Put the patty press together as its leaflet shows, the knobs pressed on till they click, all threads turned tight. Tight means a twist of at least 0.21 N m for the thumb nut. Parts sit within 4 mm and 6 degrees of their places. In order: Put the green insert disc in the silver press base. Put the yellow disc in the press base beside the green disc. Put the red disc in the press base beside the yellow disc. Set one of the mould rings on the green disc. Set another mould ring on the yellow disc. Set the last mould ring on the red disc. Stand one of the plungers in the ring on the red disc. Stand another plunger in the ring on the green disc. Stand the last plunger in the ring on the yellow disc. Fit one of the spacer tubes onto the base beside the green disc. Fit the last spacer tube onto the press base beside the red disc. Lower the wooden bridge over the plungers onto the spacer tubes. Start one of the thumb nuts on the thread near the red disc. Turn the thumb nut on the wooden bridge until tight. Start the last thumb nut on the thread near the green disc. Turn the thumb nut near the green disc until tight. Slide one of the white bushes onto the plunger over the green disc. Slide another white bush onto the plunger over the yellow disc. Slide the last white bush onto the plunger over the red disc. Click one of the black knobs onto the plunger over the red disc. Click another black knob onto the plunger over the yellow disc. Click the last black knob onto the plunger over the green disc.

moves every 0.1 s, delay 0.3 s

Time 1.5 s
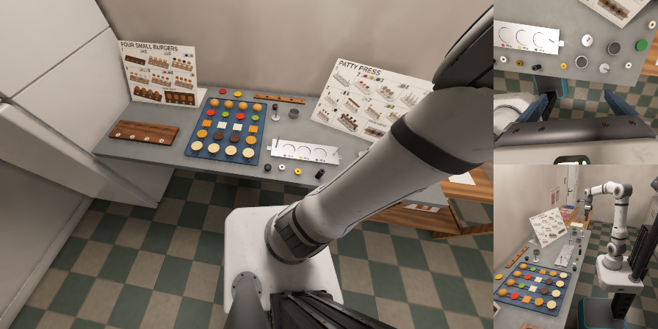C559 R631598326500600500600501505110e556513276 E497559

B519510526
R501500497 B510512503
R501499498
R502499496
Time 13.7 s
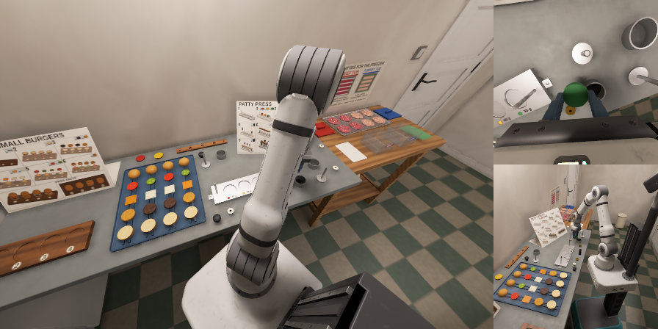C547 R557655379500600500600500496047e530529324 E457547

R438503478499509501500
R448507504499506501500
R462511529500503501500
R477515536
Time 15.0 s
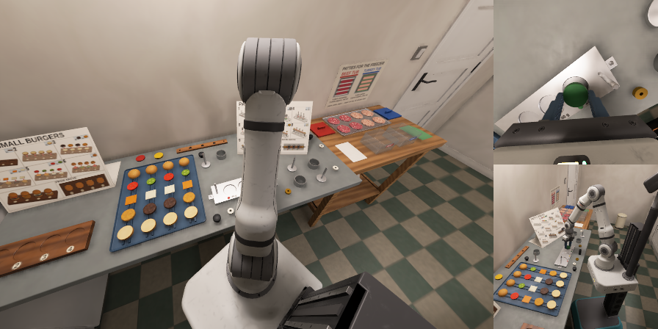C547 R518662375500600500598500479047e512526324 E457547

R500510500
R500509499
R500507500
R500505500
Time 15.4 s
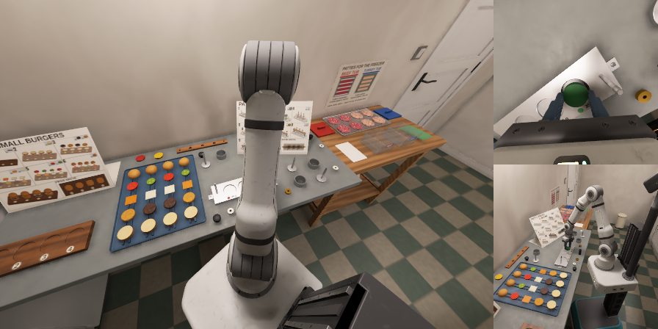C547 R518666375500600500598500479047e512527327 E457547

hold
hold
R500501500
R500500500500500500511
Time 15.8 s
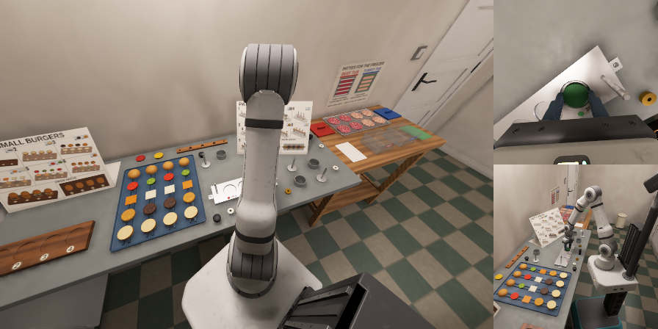C547 R518668376500600500598500479047e513529330 E457547

hold
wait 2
R500498500
R498489500
R493481502500500500510
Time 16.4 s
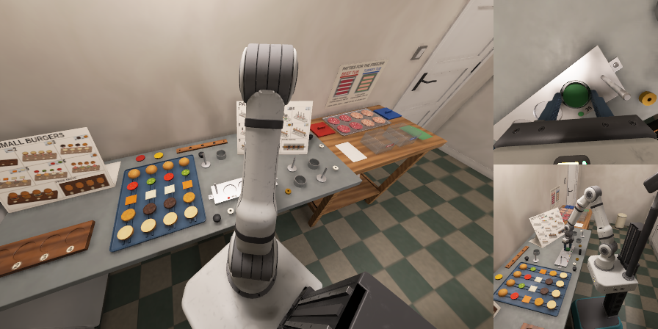C547 R518668375500600500598500479058e513529329 E457547

R474482506501497500500
R453488511501495500500
R439493515501493500500
R435495516502493500500
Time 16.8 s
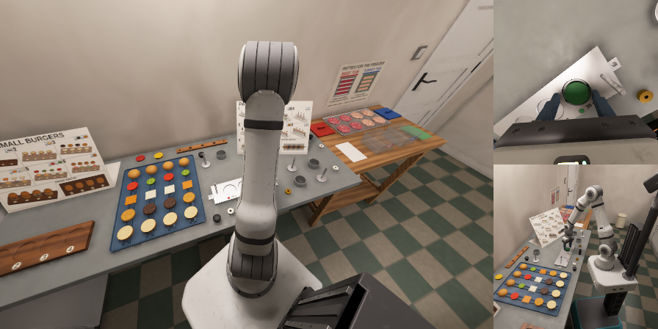C547 R517664376500600500598500479067e512527326 E457547

R434495516502492500500
R433495516502492501500
R432496516501492501500
R433496516501493501500
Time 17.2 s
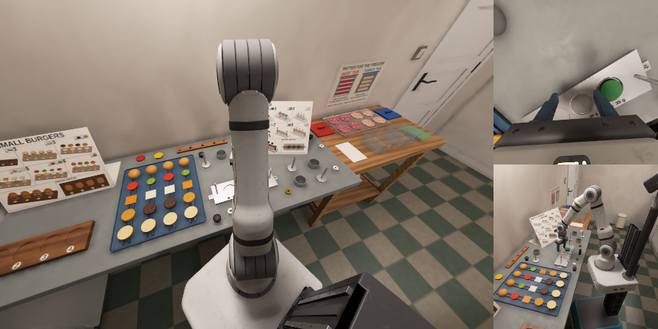C547 R492661382501600502599499488068e498527326 E457547

R432495516502493501500
R432495516502492501500
R433496515502492501500
R433496516502492501500
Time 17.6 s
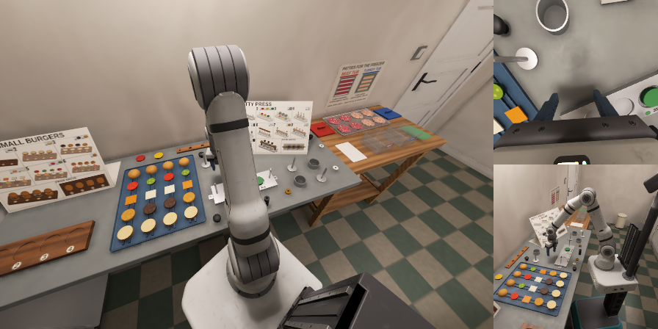C547 R469659388501600504600499498068e489530328 E457547

R433495517502493501500
R434495518501493501500
R435497520501493501500
R435498523502492501500
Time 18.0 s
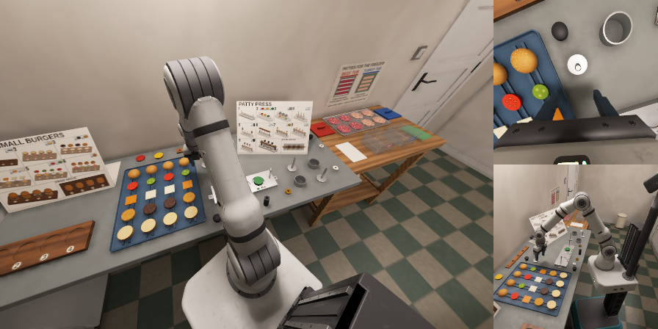C547 R442657394500600507600500508068e476535331 E457547

R436499526502493501500
R438499528502493501500
R440501531501494501500
R442501533502494501500
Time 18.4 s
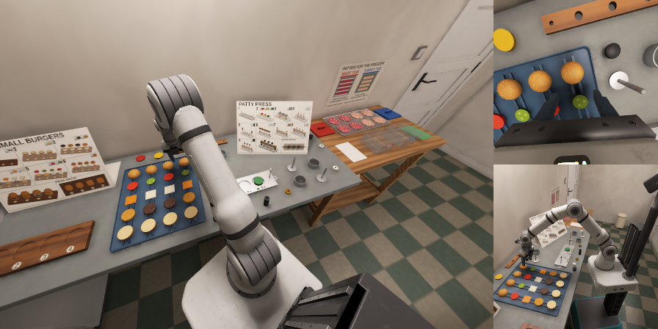C547 R415656403499600508598500518068e463545336 E457547

R448502531502495501500
R455502528502495501500
R463503523501496501500
R471504518
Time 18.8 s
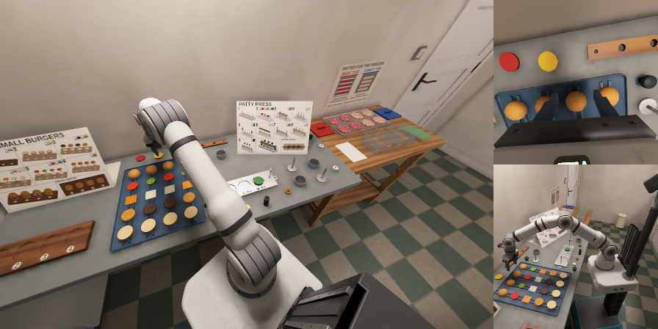C547 R390656415497600510596500527068e450564344 E457547

R481508512501498500500
R491513506
R498515503
R501509501
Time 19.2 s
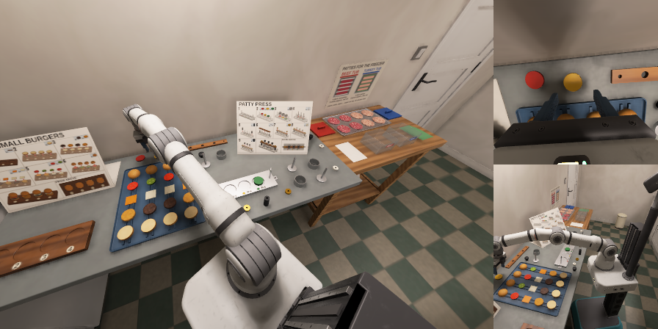C547 R374657424496599510595500532068e440590351 E457547

hold
hold
hold
R501506501
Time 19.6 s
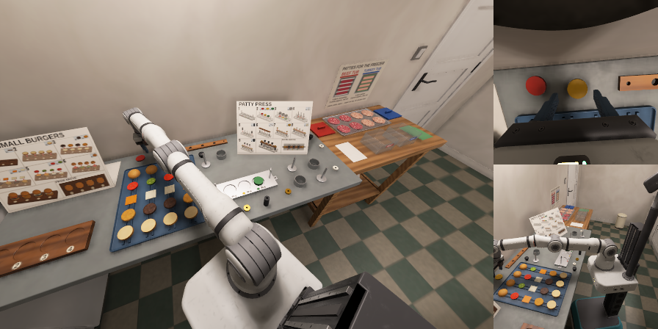C547 R372662426496599511594500533068e438601352 E457547

R502513502
R502520502
R501521501
R501518500
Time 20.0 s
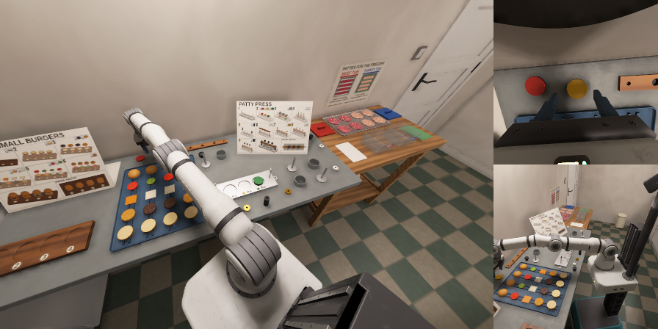C547 R372662426496599511594500533068e439600352 E457547

R501513500
hold
R500502500
hold
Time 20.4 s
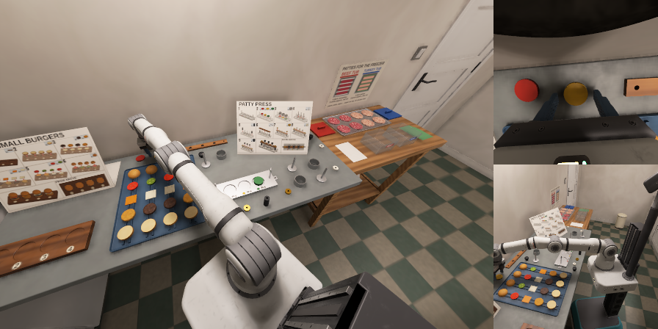C547 R373670426496599511594500533068e439602352 E457547

R500500500500500500472
hold
hold
hold
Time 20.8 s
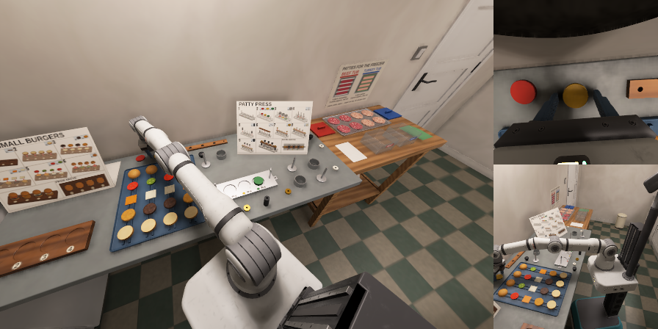C547 R373672427496599511594500533068e439603353 E457547

hold
hold
hold
R500499499500500500492
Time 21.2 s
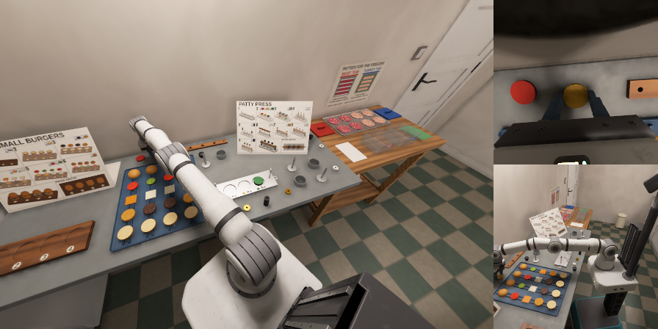C547 R373672427496599511594500533047e439604353 E457547

hold
hold
hold
hold
hold
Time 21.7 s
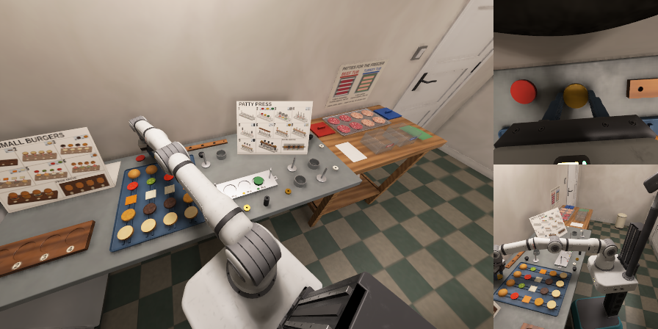C547 R373672426496599511594500533047e439603352 E457547

R500488500
R501476500
R505465497
R511465494
R520471489
R529481483
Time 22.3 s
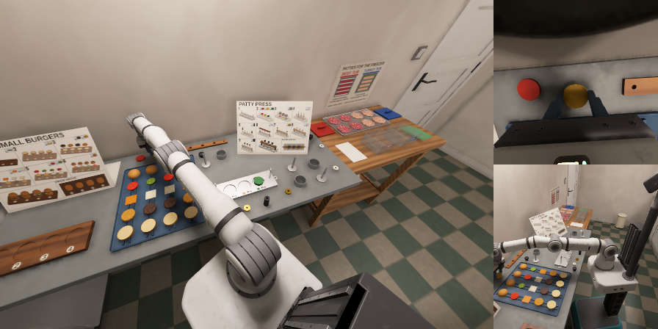C547 R373666426496599511594500533047e439601352 E457547

R537487478
R546489472
R554490467
R560490465
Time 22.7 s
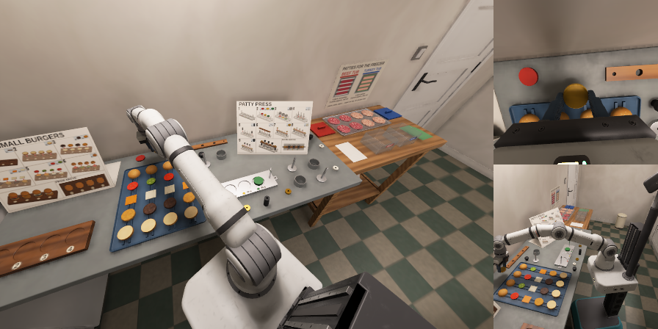C547 R382656421496599512594500533047e444578349 E457547

R561491464
R561492464
R561492464
R562493465
